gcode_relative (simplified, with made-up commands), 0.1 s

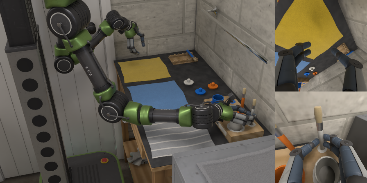R 716 -430 878, 94 -14 -30, -15 -99 1, 7, tips 0 -12 145, 12 12 147, -12 12 146. L 428 251 919, 34 0 -94, 72 64 26, 54, tips 0 36 146, 12 -35 146, -12 -35 146. Base. Camera 90 -1339 1649, 17 83 -53, 97 -22 -5

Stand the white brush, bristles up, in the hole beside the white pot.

T1 G91 G1 X0.0 Y0.0 Z0.0 A0.0 B0.0 C0.0 S0.0
T1 M100 (thumb) 0.0 -3.1 2.8
T1 M100 (index) 0.0 1.9 0.9
T1 M100 (middle) 0.0 1.8 1.8
